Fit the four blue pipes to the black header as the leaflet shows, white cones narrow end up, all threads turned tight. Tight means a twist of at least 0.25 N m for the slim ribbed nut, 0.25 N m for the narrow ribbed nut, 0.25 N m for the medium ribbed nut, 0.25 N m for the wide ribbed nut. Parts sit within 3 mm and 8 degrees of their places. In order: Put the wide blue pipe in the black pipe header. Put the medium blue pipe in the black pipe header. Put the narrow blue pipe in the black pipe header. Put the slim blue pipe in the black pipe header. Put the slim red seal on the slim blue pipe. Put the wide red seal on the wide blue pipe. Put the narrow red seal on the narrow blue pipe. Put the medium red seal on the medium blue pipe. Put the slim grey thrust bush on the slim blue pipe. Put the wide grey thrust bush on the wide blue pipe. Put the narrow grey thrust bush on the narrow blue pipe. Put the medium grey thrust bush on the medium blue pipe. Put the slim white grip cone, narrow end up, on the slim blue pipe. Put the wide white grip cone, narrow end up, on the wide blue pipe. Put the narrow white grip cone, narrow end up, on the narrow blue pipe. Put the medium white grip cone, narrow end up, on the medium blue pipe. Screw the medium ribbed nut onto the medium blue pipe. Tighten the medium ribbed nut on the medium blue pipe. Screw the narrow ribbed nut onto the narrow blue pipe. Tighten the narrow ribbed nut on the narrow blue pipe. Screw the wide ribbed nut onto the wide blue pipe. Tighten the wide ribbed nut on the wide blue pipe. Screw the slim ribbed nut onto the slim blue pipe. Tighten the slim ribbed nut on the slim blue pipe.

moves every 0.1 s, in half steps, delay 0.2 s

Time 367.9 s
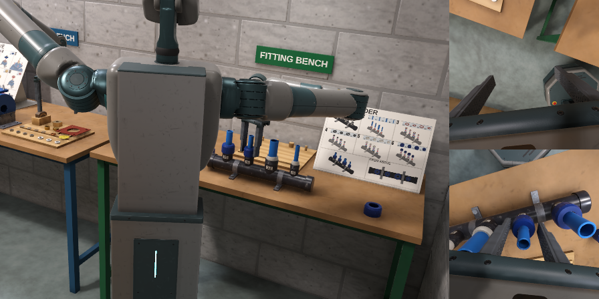C521 R537659651500600500424500565057e617596623 L345642682500600500600500507128e324534609

R500498498500346500500
R500498498500346500500e502498500
R502498498500348500500
R500498498500348500500
R500500498500348500500e500494502
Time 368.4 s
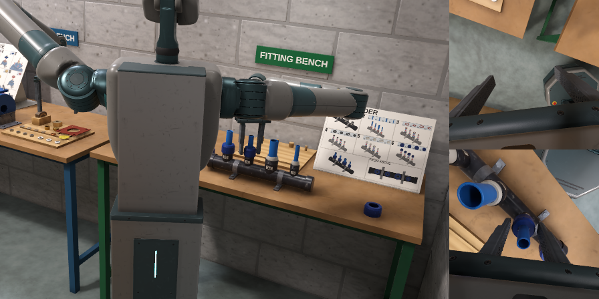C521 R537659651500600500410500456057e617595624 L345642682500600500600500507128e324534609

R500500498500348500500
R500498500500348500500
R500498498500348500500
R500498498500346500500e498498502
R500500498500346500500
